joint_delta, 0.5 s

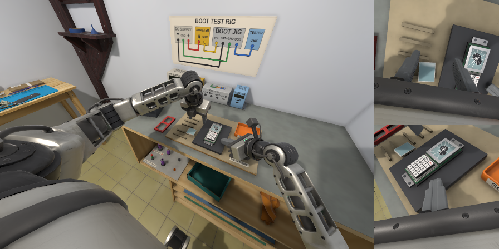R joints 29 7 -39 97 -137 61 -20, 485 90 39, 38 74 -56, 89 -46 0, 0. L joints 55 44 -50 101 -126 94 45, 521 239 73, 34 2 -94, 5 -100 0, 59. Torso joints 354. Base. Camera 111 44 435, 64 39 -66, 52 -85 0

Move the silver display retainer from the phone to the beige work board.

R500499497492498504500500 L540356442418436513557500 B500500500
